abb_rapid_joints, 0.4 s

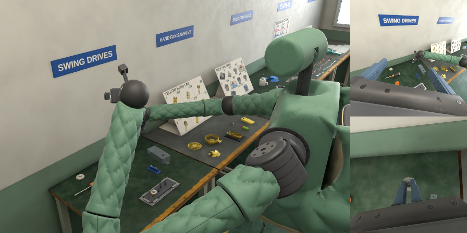R joints 57 43 -64 89 -130 75 45, 921 -288 86, 38 -2 -93, -5 -100 0, 12. L joints 54 46 -19 138 -110 76 19, 629 156 590, 65 -66 -39, -74 -67 -10, 110. Torso joints 738. Base. Camera 14 1001 1022, 39 -80 -45, -90 -44 0
T_ROB_R: MoveAbsJ [56.9,42.6,-64.4,88.9,-129.8,75.0,45.4], vmax, fine, tool0;
T_ROB_R: g_MoveTo 11.8;
T_ROB_L: MoveAbsJ [53.8,46.2,-19.3,137.7,-109.8,76.3,18.9], vmax, fine, tool0;
T_ROB_L: g_MoveTo 110.0;
Set_torso [737.9];
Set_base [0.0,0.0,0.0];

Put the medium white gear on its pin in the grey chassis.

T_ROB_R: MoveAbsJ [54.9,44.2,-65.1,100.5,-130.9,78.4,49.3], vmax, fine, tool0;
T_ROB_R: g_MoveTo 7.9;
T_ROB_L: MoveAbsJ [53.8,46.1,-19.3,137.6,-109.8,76.3,18.9], vmax, fine, tool0;
